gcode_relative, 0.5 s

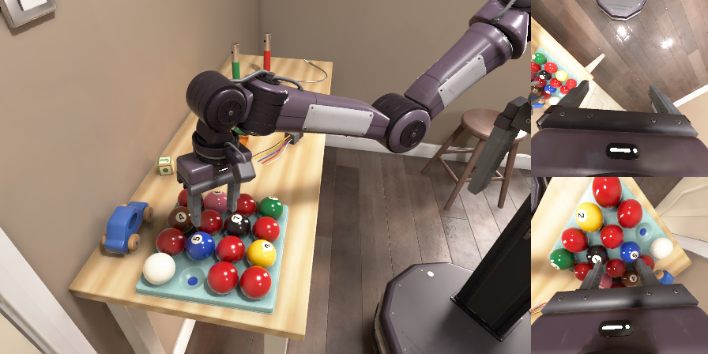R 668 -337 907, 12 0 -99, 99 5 12, 61. L 511 24 1125, 0 0 -100, 0 100 0, 110. Camera 827 49 1344, -43 -62 -66, -83 56 1

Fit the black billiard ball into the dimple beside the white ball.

T1 G91 G1 X-41.5 Y-2.4 Z-16.6 A0.6 B-2.0 C-0.5 S61.0
T2 G91 G1 X-0.2 Y-0.1 Z0.0
